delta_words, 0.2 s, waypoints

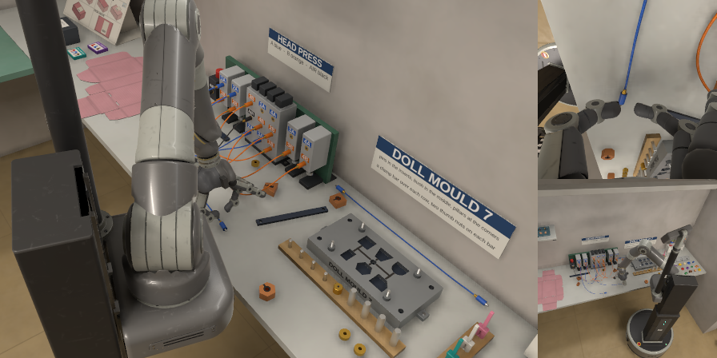R -67 1062 1055, 20 97 -11, 77 -9 63, 19, tips 0 -22 158, 30 125 157, 0 20 160, -30 125 157. Base. Camera 1107, 4 66 75, 100 -6 0

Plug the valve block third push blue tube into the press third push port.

R left 2 down 27 away 2 tipaway 0 close 1t500500500i500500500m500500500r500500500 B500500500
